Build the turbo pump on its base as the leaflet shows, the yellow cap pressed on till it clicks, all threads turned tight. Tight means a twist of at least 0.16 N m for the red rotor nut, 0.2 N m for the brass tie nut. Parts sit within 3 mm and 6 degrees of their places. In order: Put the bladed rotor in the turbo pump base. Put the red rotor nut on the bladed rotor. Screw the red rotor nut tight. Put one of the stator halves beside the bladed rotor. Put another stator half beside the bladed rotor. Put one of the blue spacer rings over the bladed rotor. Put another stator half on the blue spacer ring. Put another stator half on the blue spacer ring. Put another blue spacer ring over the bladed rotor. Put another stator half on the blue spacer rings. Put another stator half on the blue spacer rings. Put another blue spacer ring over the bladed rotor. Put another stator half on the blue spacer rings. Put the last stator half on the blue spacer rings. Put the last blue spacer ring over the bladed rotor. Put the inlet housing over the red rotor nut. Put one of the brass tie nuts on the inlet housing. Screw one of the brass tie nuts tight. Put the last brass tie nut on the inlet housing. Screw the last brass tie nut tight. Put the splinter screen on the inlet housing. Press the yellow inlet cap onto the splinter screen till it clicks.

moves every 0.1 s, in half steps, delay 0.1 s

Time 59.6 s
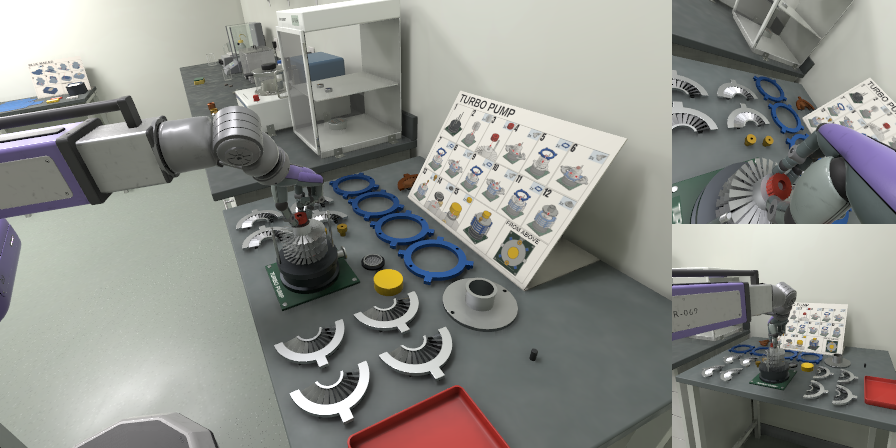C533 R473592401499600500562501578020t514530621i524565623m505565622r492530574l483531566e434542374

R500498500499618498500t503521492i498485496m501491496r500499496l501499496
R500498500499616498500t503518494i498487497m501492498r500499496l500499496
R499498498499618498500t503516494i498489497m501494498r500499496
R499498498498620497500t502514496i498490498m500495499r500499496l500500498
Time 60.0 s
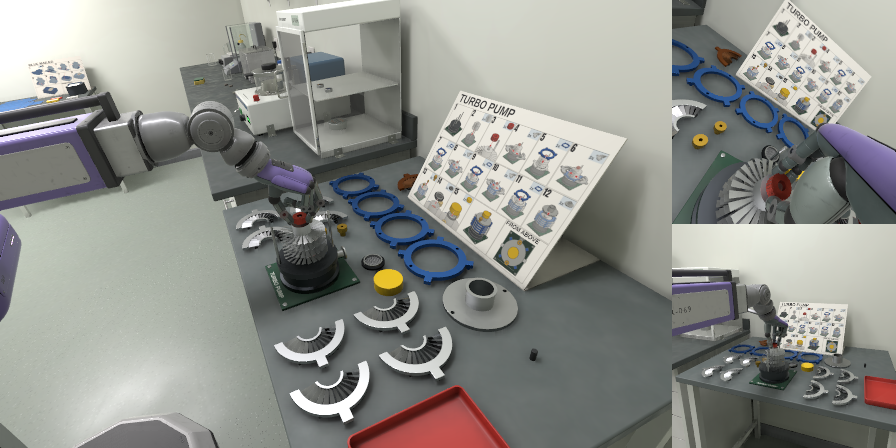C533 R473592401499600501599501510020t514529622i524564623m506565622r492529570l484530560e422542388

R499498498496618498500t502512496i498491498m500496498r500500496l500501498
R500498500497620500500t502511497i498492498m500497499r500500496
R500498500498618501500t502510497i498493498
R499498498498618501500t503512496r500500497
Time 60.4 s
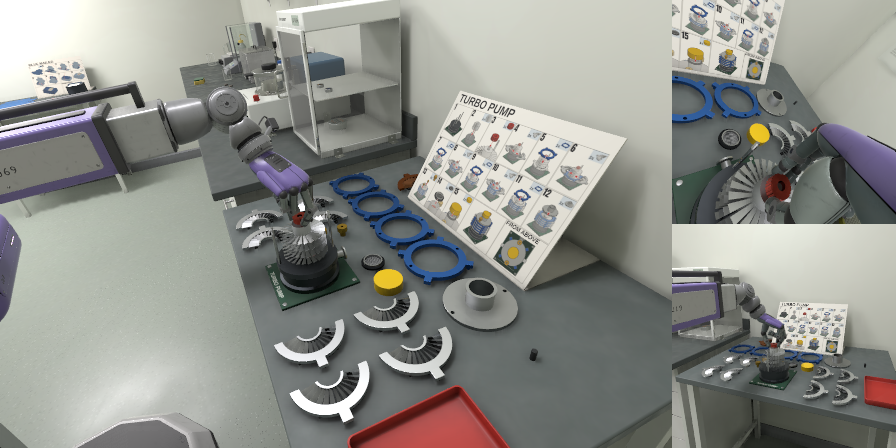C533 R473592401500600501577500436021t514528622i524564623m506565622r492528566l483531557e426542406

R499498498498618501500t502508498i499495499m500497499r500500499
R499498498498620501500t501502500i500499500m500499500r500500501
R500498500497606502500t500499500i500501500m500501500r500500501
R500498500498566504500
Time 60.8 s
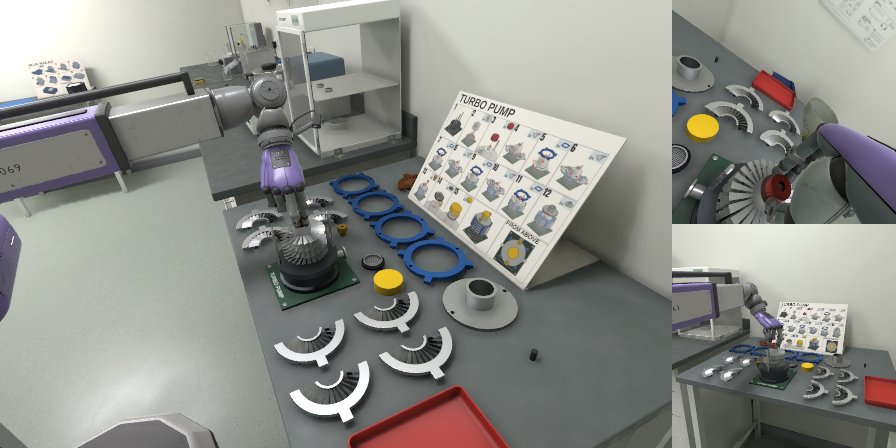C533 R473592401501600501508501400022t514527622i524564623m507565622r492528565l483531557e443542418

Ri500501500m500501500
Rt500499500i500501500m500501500
Rt500496500i500504500m500504500
R499498498500500500500i500505500
